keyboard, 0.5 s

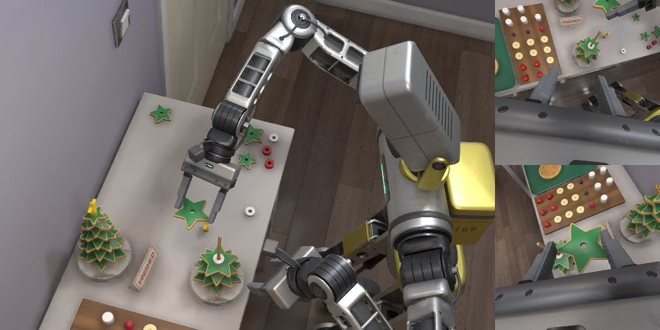R -31 1314 744, -31 70 -65, -90 0 43, 66. L 106 1206 548, -43 82 38, 66 0 75, 55. Base. Camera 1564, 5 84 55, 100 -6 0

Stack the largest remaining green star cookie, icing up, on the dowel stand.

R> d56 s47 q5 x2
